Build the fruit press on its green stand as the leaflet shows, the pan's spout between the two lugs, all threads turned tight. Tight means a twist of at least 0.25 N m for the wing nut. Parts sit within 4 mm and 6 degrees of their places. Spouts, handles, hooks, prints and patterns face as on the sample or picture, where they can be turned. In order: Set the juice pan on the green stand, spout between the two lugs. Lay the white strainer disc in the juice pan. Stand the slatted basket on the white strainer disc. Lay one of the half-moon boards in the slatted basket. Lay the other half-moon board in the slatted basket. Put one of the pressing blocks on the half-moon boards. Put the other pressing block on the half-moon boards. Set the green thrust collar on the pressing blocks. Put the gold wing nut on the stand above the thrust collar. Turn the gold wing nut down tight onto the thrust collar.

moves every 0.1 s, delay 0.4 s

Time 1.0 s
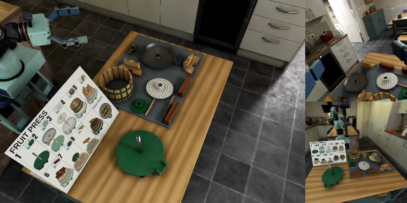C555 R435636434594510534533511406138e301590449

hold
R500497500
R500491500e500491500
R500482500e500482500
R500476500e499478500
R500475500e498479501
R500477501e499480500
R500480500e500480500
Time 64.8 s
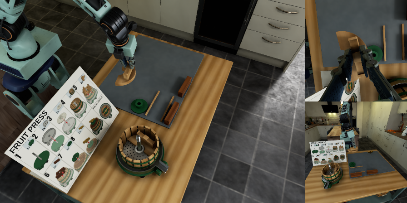C555 R473683427508596527595501469018e397587453

R504490452499533499500
R504492452499533499500e509508494
R503495452500533500500
R504497452499533500500
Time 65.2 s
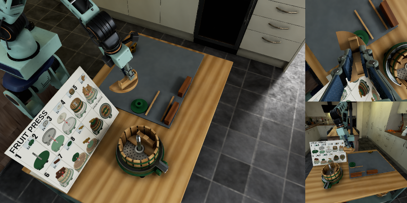C555 R474676407519596520568501427018e396588449

R504500451499533499500
R503502451499533499500
R503506451499533500500
R504510453499532500500
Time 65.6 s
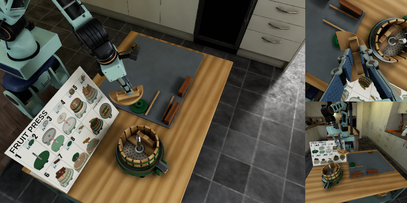C555 R476673386526596508525502403018e400592446

R503516455499531500500
R503521458499528499500
R503528470499518499500
R501534481499508499500
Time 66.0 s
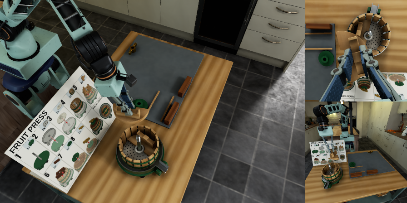C555 R478674364527596494475501403018e407600439

R501532491
R500524498
R499513501
hold
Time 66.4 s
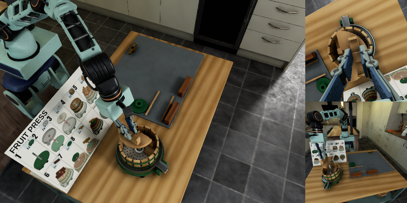C555 R479684347522596485440501420018e413612430

hold
hold
R500507499501500501500
R501514499
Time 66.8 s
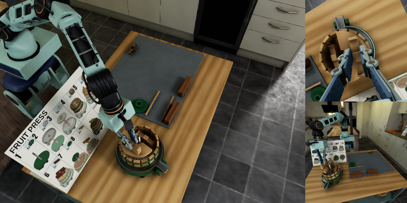C555 R479694344523596483438501421018e415616429

R501518499
R500518500
R500524501
R500530500
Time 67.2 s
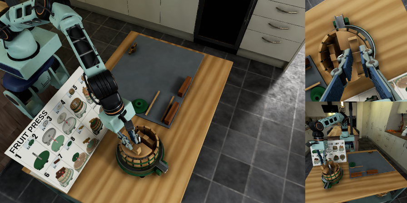C555 R479697344522596484438501421018e415617428

R500527500e507513501
R499520500e506511501
R500514501e503506500
R500512500
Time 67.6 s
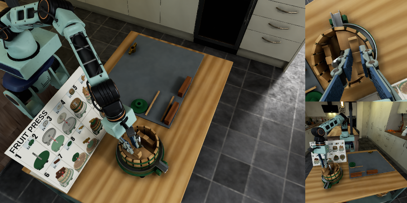C555 R479706344522596484438501421018e417620428

R500512500
R500511500
R500506500
hold
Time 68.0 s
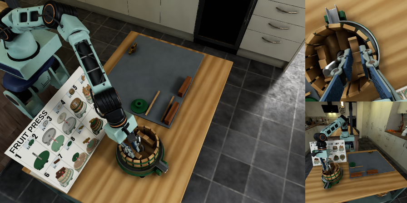C555 R479715344522596484438501421018e419624428

hold
R500502500500500501510
R500502500500500501504
hold
hold
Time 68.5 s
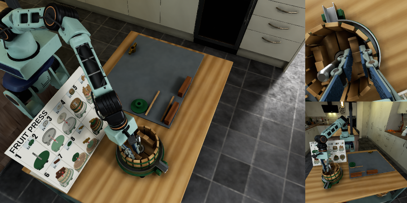C555 R479718344522596484438501421018e420626427

hold
hold
hold
R500492500
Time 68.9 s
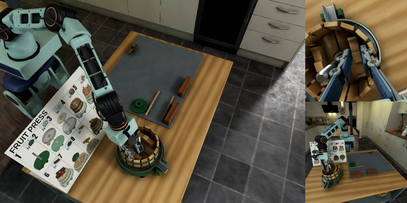C555 R479719344521596484438500421022e420627427

R500482500500500500540
R500468500500500499540
R499459501500500500540
R500452502500500500540
R504450509500500499540
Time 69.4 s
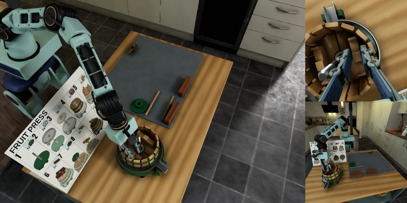C555 R479717344521596484438500421022e420626427

R504460522499499498540
R505471536498498497540
R506482550496497495540
R507492559495496493539
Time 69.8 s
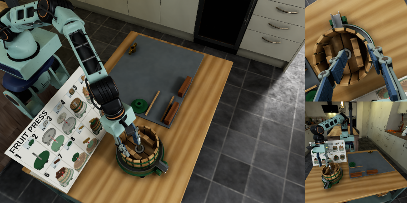C555 R479699344521596484438500421059e417619428

R508500563495496491500
R510505564495495491500
R511510561495495492500
R515515560495495492500
